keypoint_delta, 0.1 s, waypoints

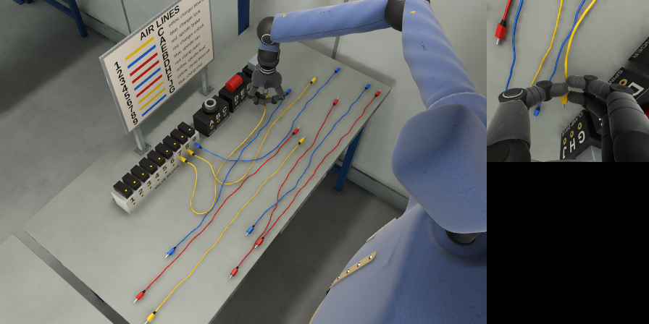R 85 1315 1165, -1 100 3, -99 -1 16, 0, tips 0 -12 158, 15 7 159, -15 10 160. Base. Camera 2230, 0 83 56, 100 0 0

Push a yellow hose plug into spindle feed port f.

R501490499500499504500499498t500503498i500498499m500495498 B500501500
